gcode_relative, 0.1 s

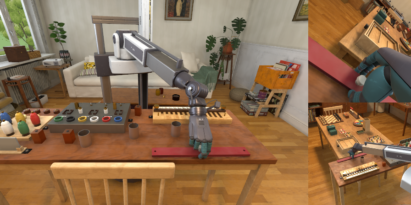R 851 113 16, 0 0 -100, 94 -33 0, 36, tips 15 19 122, 24 70 123, 7 70 123, -9 29 71, -17 31 62. Base. Camera 1192 -207 426, -84 31 -44, 34 94 2

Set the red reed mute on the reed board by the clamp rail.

G91 G1 X-1.8 Y1.0 Z13.2 A0.0 B0.0 C0.0 S21.1
M100 (ring) 0.1 0.1 -1.5
